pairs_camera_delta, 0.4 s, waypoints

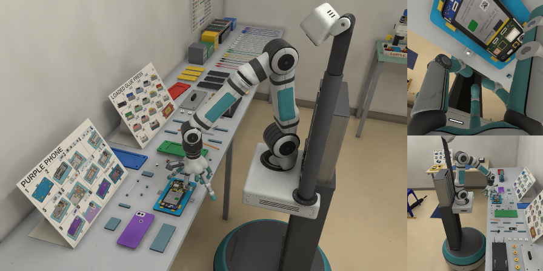R -28 199 1415, 7 83 55, 60 -47 64, 28, tips 0 -22 132, 113 -37 129, 13 18 133, -13 18 133, -112 -36 129. Base. Camera 1033, 1 -82 -57

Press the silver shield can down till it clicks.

position x=-72 y=-10 z=+30 rotation rx=+1.4 ry=-2.4 rz=+3.6 grip=+1 thumb thumb_x=+0 thumb_y=+0 thumb_z=+0 index index_x=+1 index_y=+0 index_z=-1 middle middle_x=+0 middle_y=+0 middle_z=+0 ring ring_x=+0 ring_y=+0 ring_z=+0 little little_x=+0 little_y=+0 little_z=+1 | base forward=+0 left=+0 turn_left=+0.0
